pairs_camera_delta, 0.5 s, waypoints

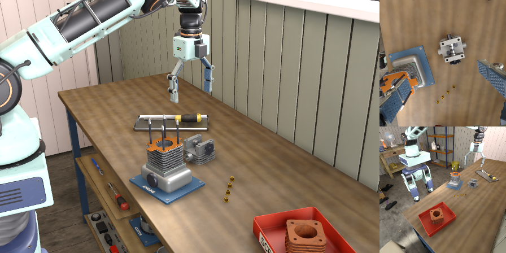R 6 -97 1303, 1 91 41, 73 -28 62, 128. Base. Camera 680, -3 -91 -41

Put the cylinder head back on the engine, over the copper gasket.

position x=+23 y=+120 z=+87 rotation rx=+0.4 ry=+0.3 rz=-0.7
